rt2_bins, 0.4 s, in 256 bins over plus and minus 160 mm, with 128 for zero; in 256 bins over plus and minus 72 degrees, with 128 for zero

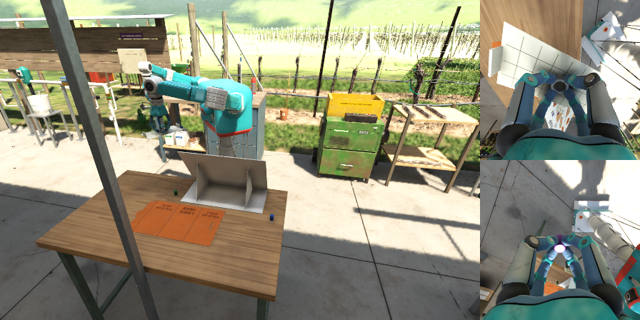R 439 -290 345, 0 0 -100, -71 71 0, 12, tips 0 -13 123, 12 0 123, 0 13 123, -14 0 123. L 468 334 339, 0 0 -100, 2 -100 0, 21, tips 0 17 122, 17 0 122, 0 -18 121, -17 0 122. Base. Camera 590 1497 762, -37 -80 -48, -90 43 -1

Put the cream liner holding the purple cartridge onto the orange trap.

0 128 127 128 128 128 128 254 128 128 128 128 128 128 128 128 128 128 128 128 129 128 128 128 128 127 242 128 128 128 128 128 128 128 128 128 128 128 128 169 126 136
